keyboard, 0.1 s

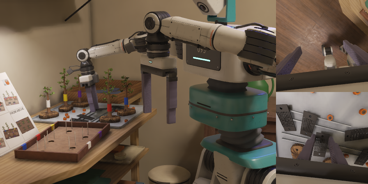R -218 515 2132, 15 99 -6, 23 2 97, 40. L 53 328 1277, 0 100 0, -45 0 89, 128. Base. Camera 559, 0 20 98, 100 2 0

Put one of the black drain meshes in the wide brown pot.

R> a5 r8 s19 e3 x6
